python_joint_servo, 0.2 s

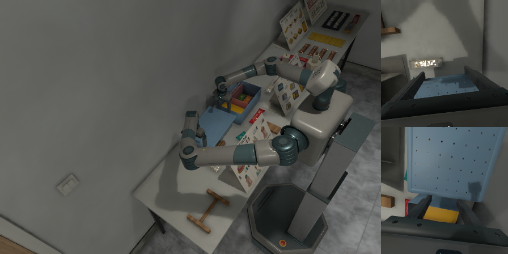R joints 78 18 -94 72 -99 82 -43, 685 -99 140, -4 -4 -100, 99 15 -5, 80. L joints 75 39 -91 90 -101 82 150, 633 254 140, -5 3 -100, 99 15 -4, 128. Torso joints 808. Base. Camera -158 943 1560, 50 -42 -76, -73 -68 -10
right.servo_j([1.355, 0.318, -1.642, 1.264, -1.721, 1.433, -0.753])
right.gripper.move(0.080)
left.servo_j([1.311, 0.682, -1.597, 1.566, -1.761, 1.434, 2.625])
left.gripper.move(0.128)
torso.move(0.808)
base.move(0.000, 0.000, 0.000)

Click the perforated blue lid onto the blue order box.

right.servo_j([1.409, 0.356, -1.610, 1.385, -1.700, 1.456, -0.660])
left.servo_j([1.366, 0.692, -1.561, 1.624, -1.731, 1.464, 2.639])
